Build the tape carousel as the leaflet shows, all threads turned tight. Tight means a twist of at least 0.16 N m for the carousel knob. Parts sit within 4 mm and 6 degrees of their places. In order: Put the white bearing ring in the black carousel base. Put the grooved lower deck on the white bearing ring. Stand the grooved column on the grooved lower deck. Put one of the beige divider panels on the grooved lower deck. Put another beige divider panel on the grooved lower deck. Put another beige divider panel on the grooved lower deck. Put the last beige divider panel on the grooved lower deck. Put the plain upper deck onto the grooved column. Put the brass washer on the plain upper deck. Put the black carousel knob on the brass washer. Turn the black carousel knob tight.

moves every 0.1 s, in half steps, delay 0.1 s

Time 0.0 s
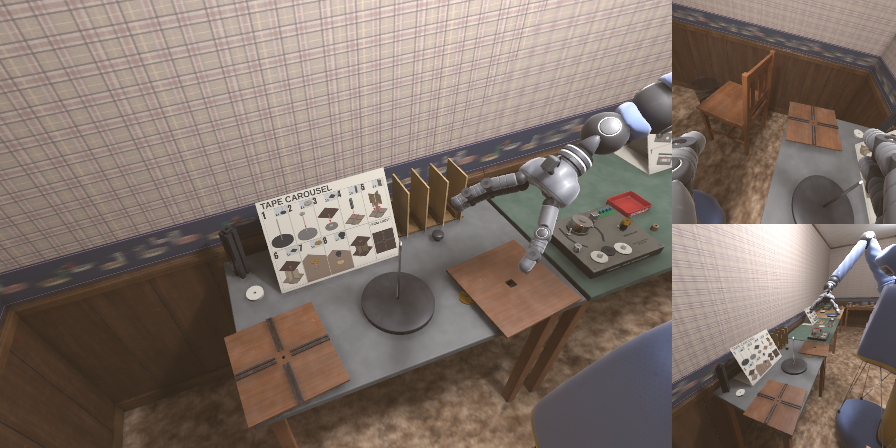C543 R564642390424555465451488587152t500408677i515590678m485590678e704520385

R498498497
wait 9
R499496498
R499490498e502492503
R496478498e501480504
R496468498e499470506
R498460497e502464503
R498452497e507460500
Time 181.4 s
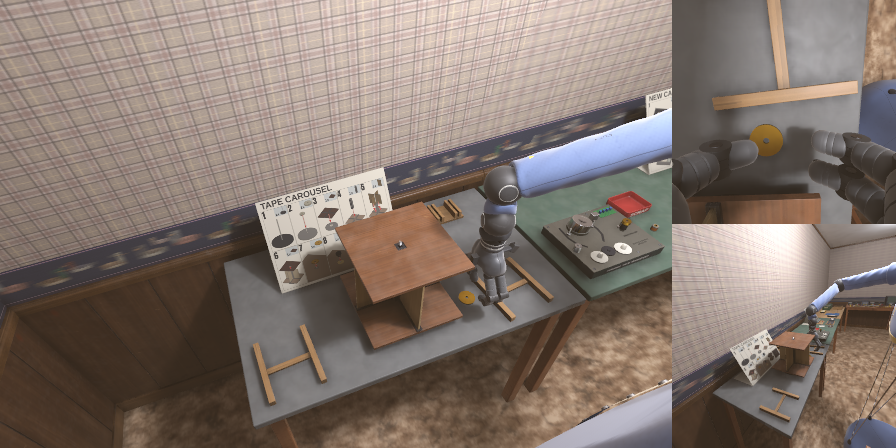C543 R582737427500600500526499403047t500465665i515534665m485534664e679602420

R489516506i500502500m500502500
R480534513
R474546519
R474550519501500502500
R480544513
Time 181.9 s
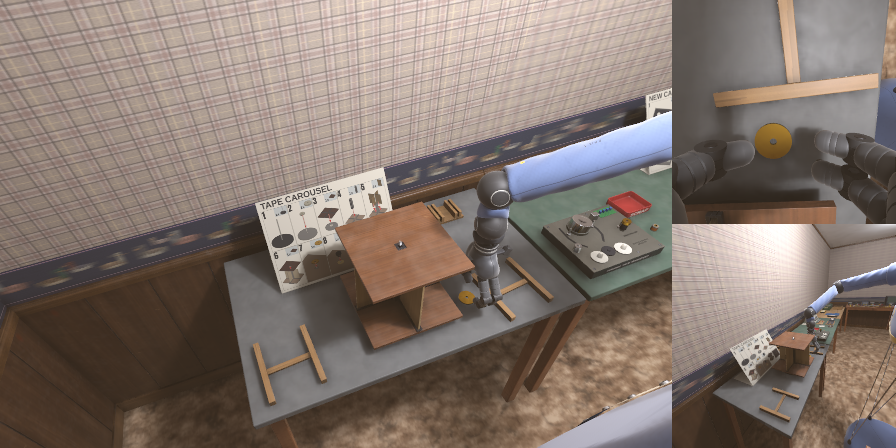C543 R579743429500600499526499403054t500461663i515537665m485537665e674607421

R489538506
R494530499
R497526500
R499514498
R500512497t500502498i500496496m500496496
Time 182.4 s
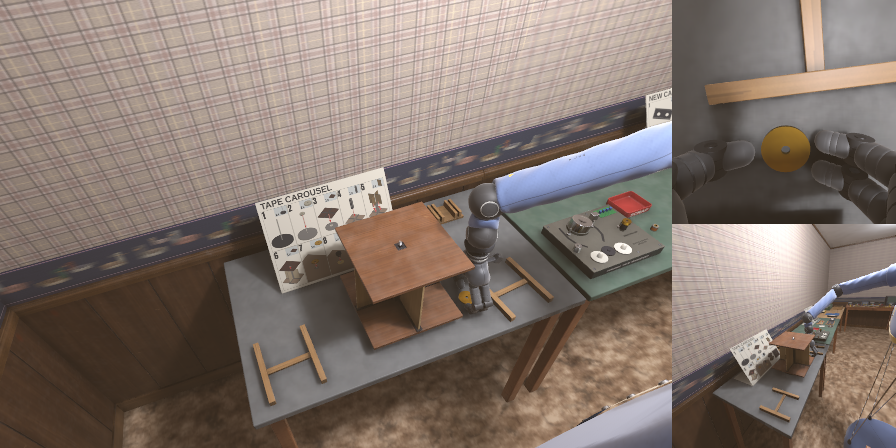C543 R576753432500600500525500403054t500462662i515538664m485538664e670613420

R500514497t500505496i500495496m500495496e493506500
R500514497i500495497m500495497
R499510496i500496499m500496499
R499508496i500495500m500495500
hold
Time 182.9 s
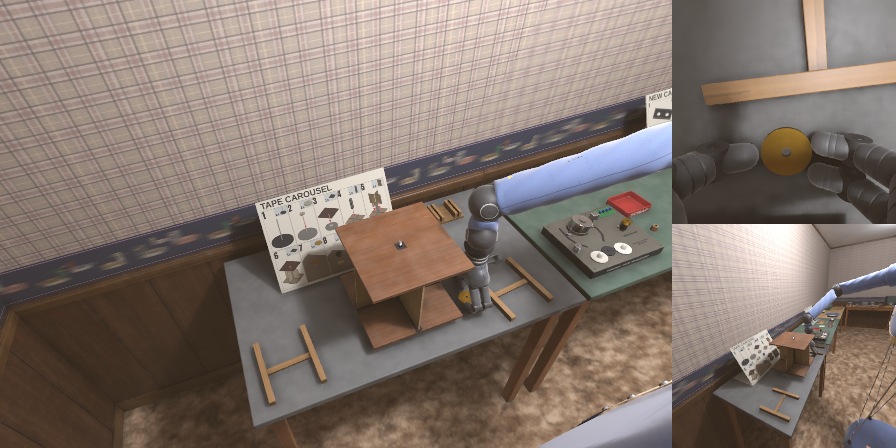C543 R576754432500600500526500403044t500466658i515533660m485533660e669613421

Rt500502501i500496501m500496501
Rt500506501i500496501m500496501
Ri500496501m500496501
Ri500496501m500496501
R500508497t500499500i500499500m500499500
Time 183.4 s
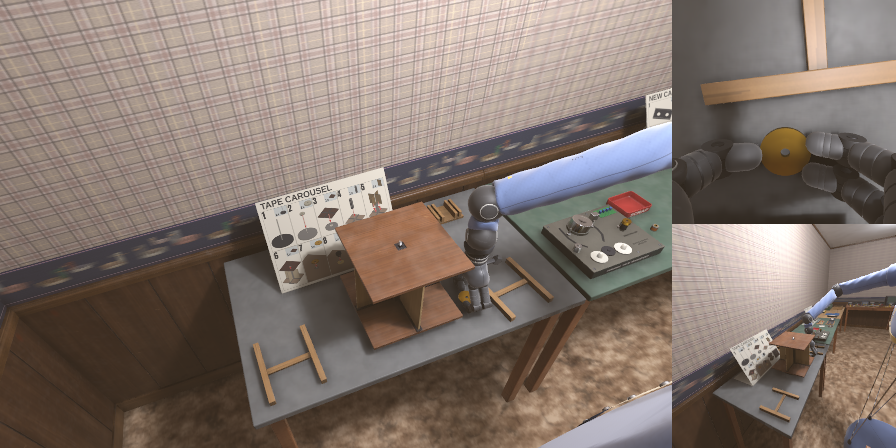C543 R576754432499600500526500403036t500469659i515528660m485528660e669613421

R500506497t500502499i500498499m500498499
R500500497
R500490497t500503499i500498500m500498500
R500482497
R500474497t500503499i500497500
R502468493
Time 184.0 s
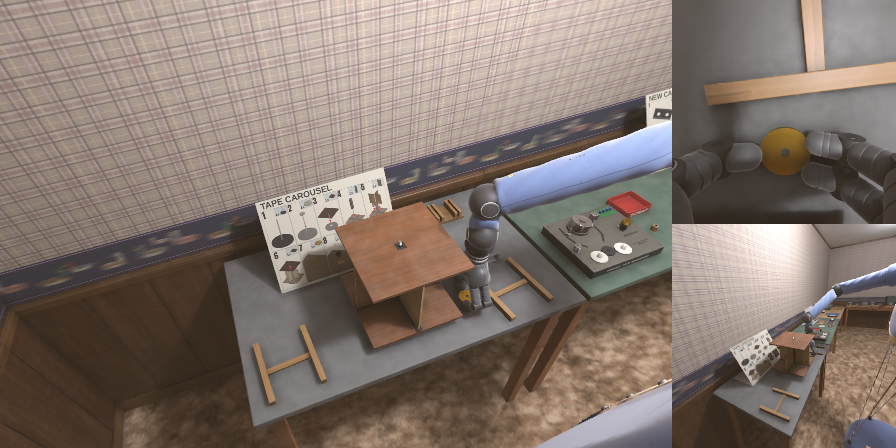C543 R576752432499600500526500403036t500469658i515528660m485527660e670613421

R509460488
R515452484
R519450481
R520452480
R515460484
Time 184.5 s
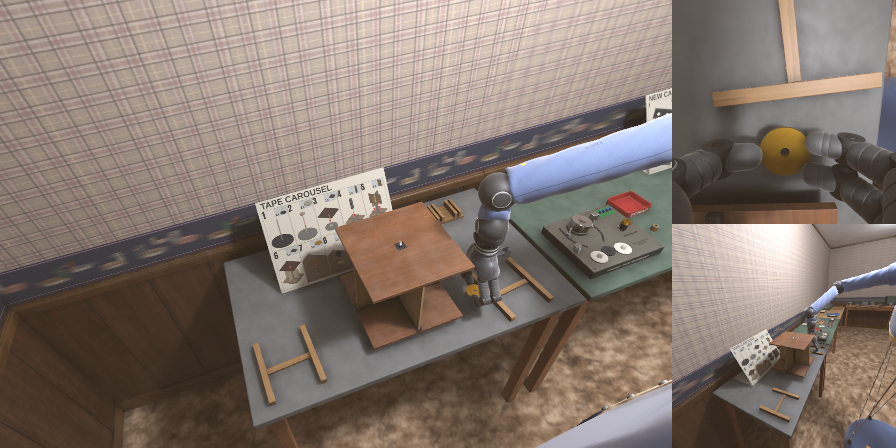C543 R580742428499600500526500403036t500469658i515528660m485527660e676607420

R507474490
hold
hold
R499498498
hold
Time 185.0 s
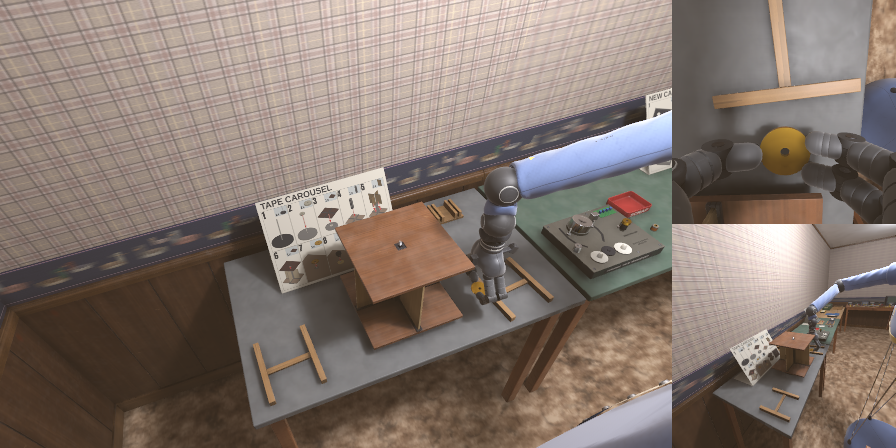C543 R582737427499600500526500403036t500469658i515528660m485527660e679604420

hold
R500496497
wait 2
R499498498
Rt500504499i500496498m500497499
hold
R499488506
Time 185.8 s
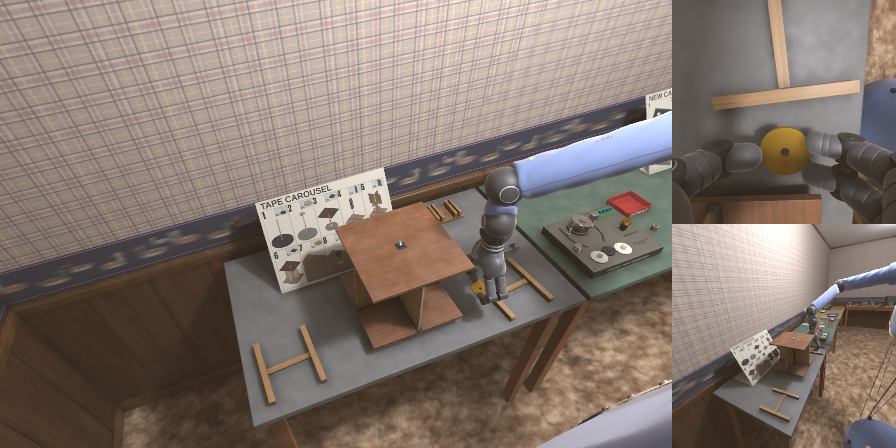C543 R582737427499600500526500403036t500469659i515528660m485527660e679603420

R498470521
R497450540503500500500e502466503
R495432554504498502500e501452504
R491420562508494504500
R485414563513494508500
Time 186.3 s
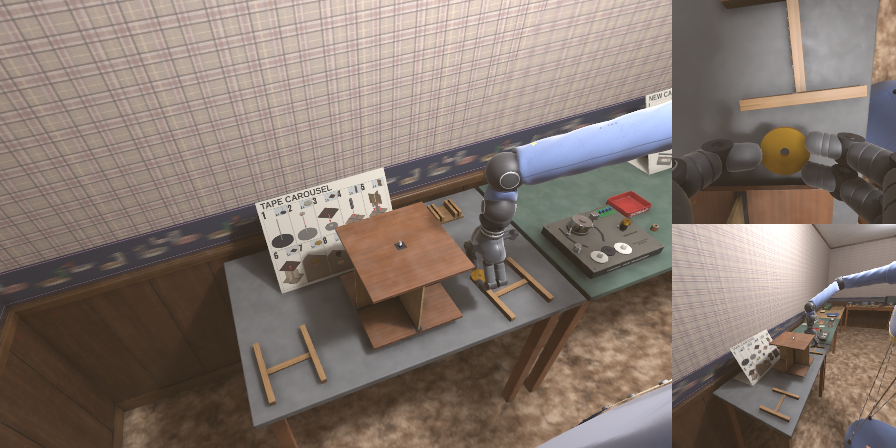C543 R582729435499600501526502403036t500469659i515528660m485527660e680597420

R481414561521494512500
R478414558526494515500
R473414555529492516500e539466489
R464412552529492516500e528466491
R456412548523494511500e506464495
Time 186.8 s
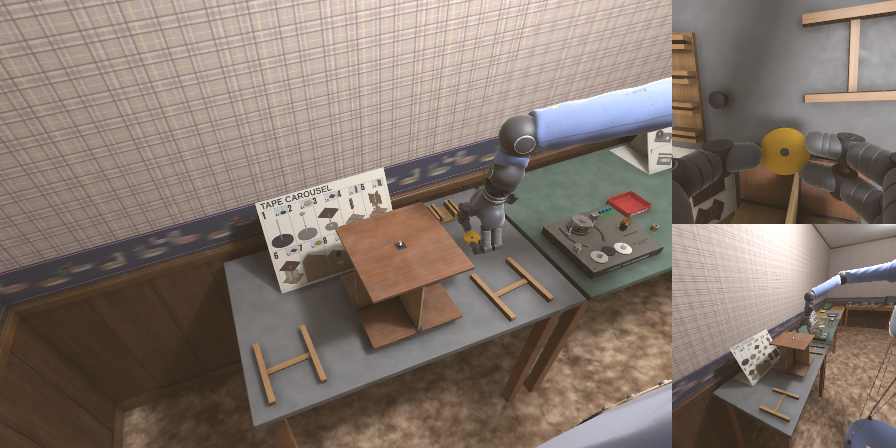C543 R577706451487597519531523408036t500469659i515528660m485527660e688585418

R448414544511494504500e479460505
R437416536504492499500e457458512
R430414530503492498500e444452514
R424426514499492496500e427458516
R418424506493494490500
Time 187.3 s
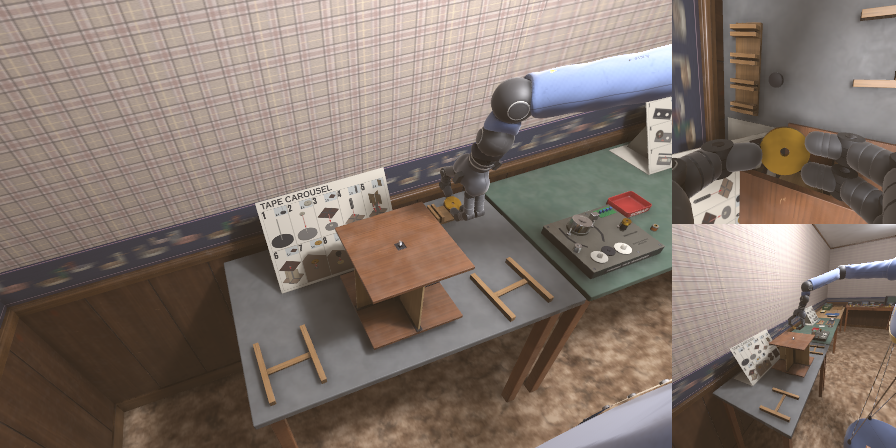C543 R562685463482594528536533413036t500469659i515528660m485527660e680573420

R411436491484494485500
R406448477476494481500
R407462459473494480500e352450505
R409474441476494481500e348424490
R420486425481494484500e362412478
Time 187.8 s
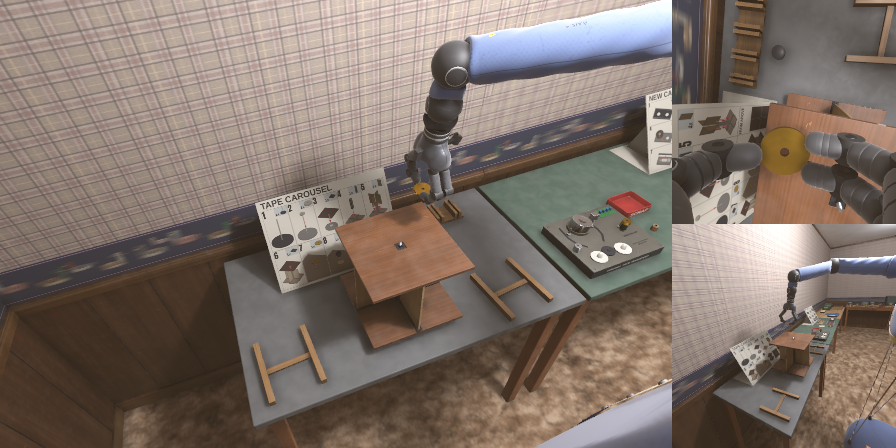C543 R540670459493599512544514411036t500469659i515528660m485527660e648560424

R431500414487494490500e389438478
R445512409492494493500e426480487
R458526409e456512498
R469526421
R478522437
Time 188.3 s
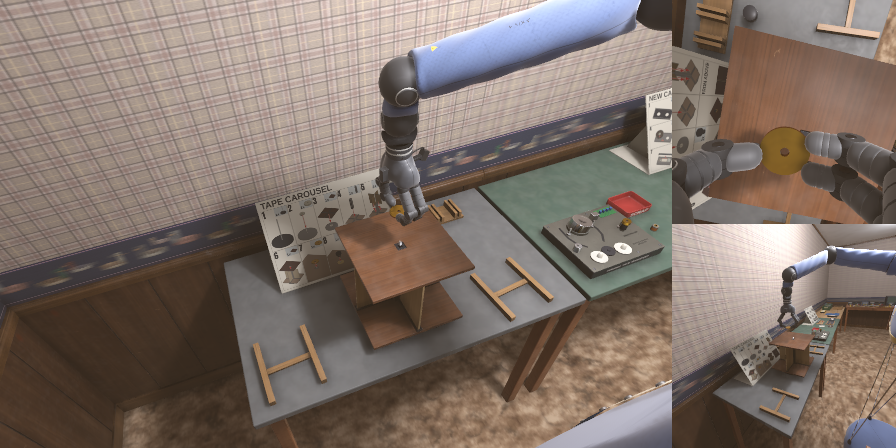C543 R523672437502600501549500413036t500469659i515528660m485527660e623548420

R487516455
R493506478
hold
R499496498498500501500
hold
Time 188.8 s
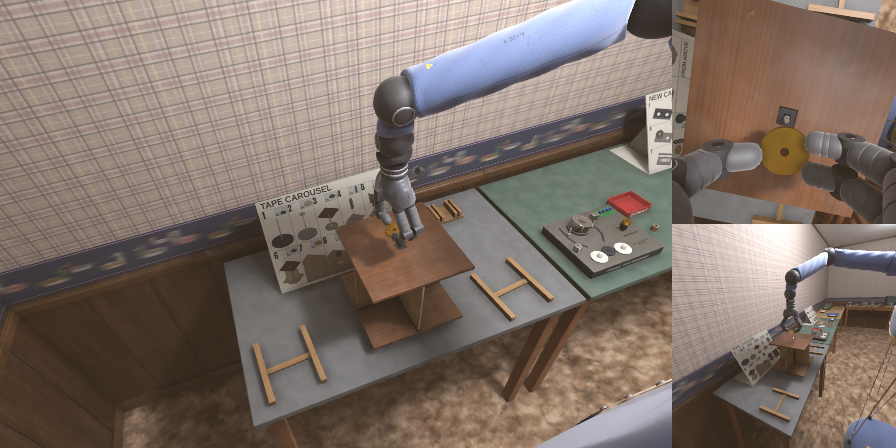C543 R520676428502600501549500413036t500469659i515528660m485527660e620550420

R503506500
R512520503500498500500
R519530506
R519534506
R512532503500500503500
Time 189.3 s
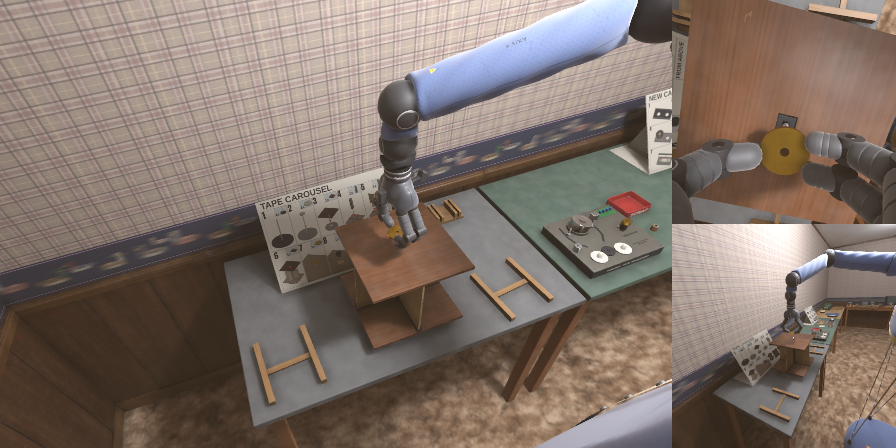C543 R523679429502600501550500413036t500469659i515528660m485527660e622553421

R504528499
R499516498
hold
hold
hold
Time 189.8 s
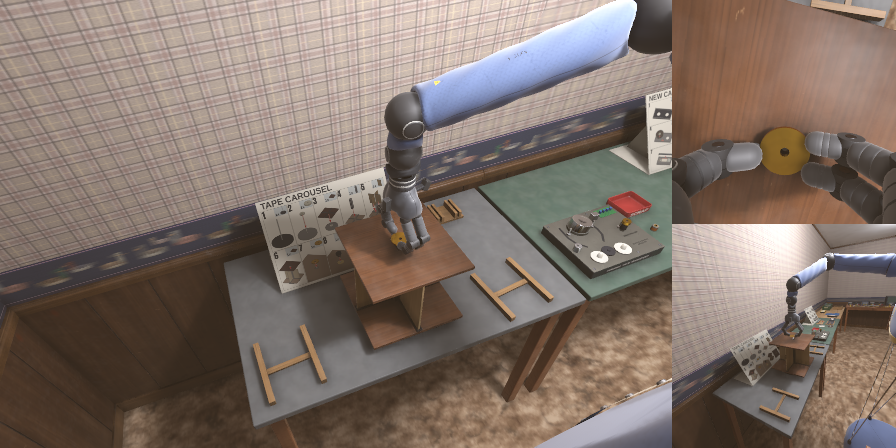C543 R524686430500600500550500413036t500469659i515528660m485527660e624557422

hold
R500502497
R499508496
R498510497
R498510497
